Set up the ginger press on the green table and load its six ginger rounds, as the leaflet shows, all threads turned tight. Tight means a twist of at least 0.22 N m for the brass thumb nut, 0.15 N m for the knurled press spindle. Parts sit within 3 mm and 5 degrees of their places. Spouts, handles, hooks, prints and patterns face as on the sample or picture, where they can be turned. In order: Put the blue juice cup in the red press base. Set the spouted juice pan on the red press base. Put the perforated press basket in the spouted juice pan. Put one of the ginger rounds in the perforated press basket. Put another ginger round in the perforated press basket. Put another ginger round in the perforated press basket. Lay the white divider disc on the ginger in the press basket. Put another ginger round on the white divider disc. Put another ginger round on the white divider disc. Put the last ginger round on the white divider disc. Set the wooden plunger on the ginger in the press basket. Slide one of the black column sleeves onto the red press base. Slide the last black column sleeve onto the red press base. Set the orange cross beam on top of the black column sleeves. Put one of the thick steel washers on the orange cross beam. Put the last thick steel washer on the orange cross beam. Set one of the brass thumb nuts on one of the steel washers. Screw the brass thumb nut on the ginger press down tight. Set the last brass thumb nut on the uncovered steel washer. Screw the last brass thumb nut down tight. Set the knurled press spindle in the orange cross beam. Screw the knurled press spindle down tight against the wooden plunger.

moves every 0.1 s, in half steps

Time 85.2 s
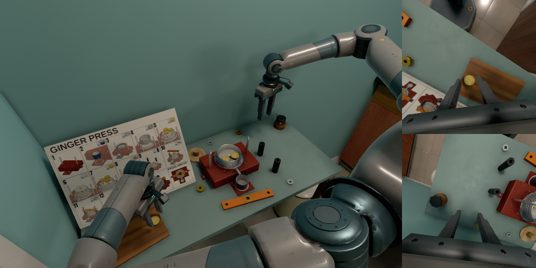C543 R569676466500600500420500440050e652589462 L449700353500600500457500409049e445616269

L504528500
L504536500
L504530499
L502520499
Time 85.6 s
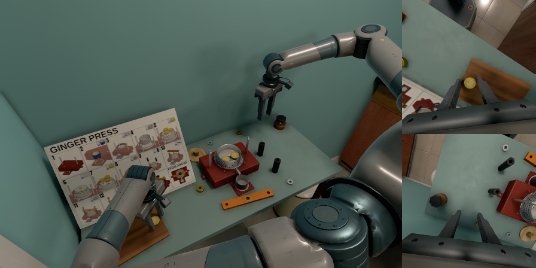C543 R569676466500600500420500440050e652589462 L450706353500600500457500409049e446618270

L502510499
hold
L504500499
L504498499500500500486
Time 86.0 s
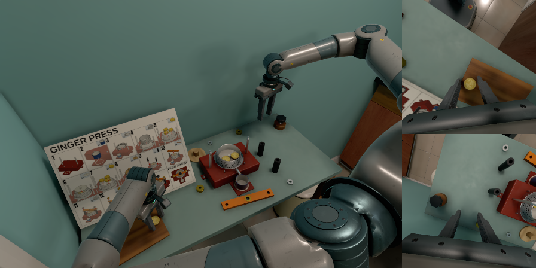C543 R569676466500600500420500440050e652589462 L450707353500600500458500409043e446618270

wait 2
L502498499500500500497
hold
L502498499500500500496
L502498499500500500509
hold
L504492499501502502500
L505470502501504502500
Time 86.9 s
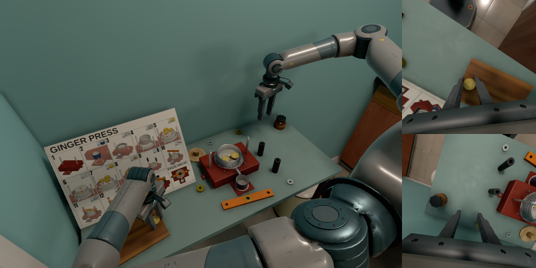C543 R569676466500600500420500440050e652589462 L450707353500600500457500410036e446618270

L509442507500508500500e495478509
L527420524500512500500e492474523
L547410542500518500500
L567416561500520500500
